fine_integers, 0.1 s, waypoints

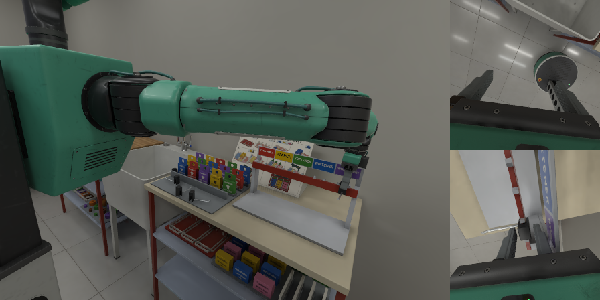R 511 -752 185, 1 3 -100, 96 -28 0, 30. L 401 500 376, 0 0 -100, 0 -100 0, 110. Base. Camera -276 -592 481, 89 35 -28, 38 -92 6
51053,-75204,18532,-24951,-18783,-457,3015,40072,50049,37584,31388,-5,-27,11000,0,0,0

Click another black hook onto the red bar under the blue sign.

50967,-74400,21724,-24979,-18821,-481,3015,40156,50045,37534,31418,8,-21,11000,0,-17,-7
